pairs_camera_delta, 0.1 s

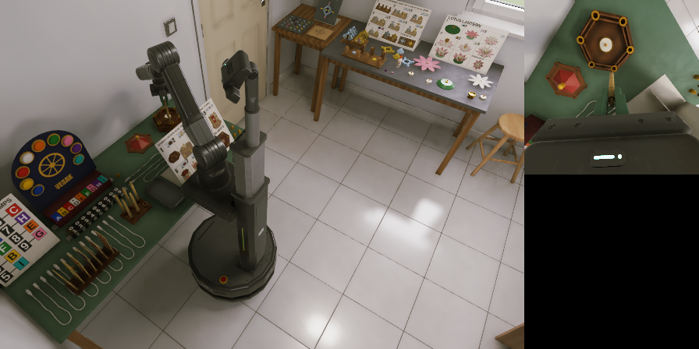R -530 -392 1906, -1 63 78, 96 -21 18, 11. Base. Camera 1469, 1 -62 -78

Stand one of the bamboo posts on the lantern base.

position x=+28 y=-40 z=+31 rotation rx=+0.4 ry=+0.1 rz=-0.1 grip=-10 | base forward=+0 left=+0 turn_left=+0.0
